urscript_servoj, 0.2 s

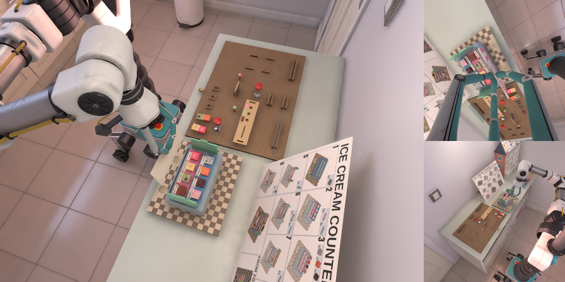R joints 105 83 -81 110 -86 100 83, 448 -393 1024, 16 0 -99, -56 83 -9, 1, tips 0 -7 199, 8 5 200, -5 2 199. Torso joints 299. Base. Camera 695 -618 1615, -22 43 -88, 92 39 -4
servoj([1.8337, 1.4471, -1.4103, 1.9285, -1.5086, 1.7442, 1.4559])
rq_move(253)
set_thumb([0.000, -0.007, 0.199])
set_index([0.008, 0.005, 0.200])
set_middle([-0.005, 0.002, 0.199])
set_torso([0.299])
set_base([0.000, 0.000, 0.0000])

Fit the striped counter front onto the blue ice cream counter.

servoj([1.7367, 1.5075, -1.4562, 1.9511, -1.5758, 1.6028, 1.4120])
rq_move(255)
set_thumb([0.000, -0.002, 0.197])
set_index([-0.001, -0.001, 0.196])
set_middle([0.003, -0.001, 0.196])
set_base([0.000, 0.000, -0.0001])
